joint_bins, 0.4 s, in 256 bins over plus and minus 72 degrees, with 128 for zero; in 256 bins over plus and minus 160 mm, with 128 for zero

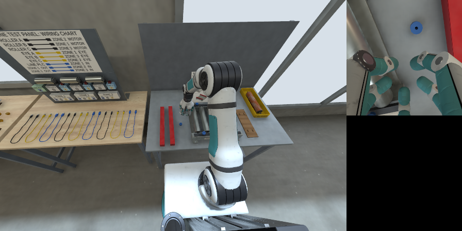R joints -5 39 100 0 41 -14, 608 45 133, 1 0 -100, 95 32 0, 38, tips 0 -27 146, 26 -8 146, 16 22 146, -16 22 146, -25 -8 146. Torso joints 768. Base. Camera 17 183 886, 60 -3 -80, -6 -100 0

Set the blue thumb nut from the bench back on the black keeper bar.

121 128 138 128 119 58 61 128 128 128 128 128 128 128 128 128 128 128 128 128 128 128 128 128 128 128
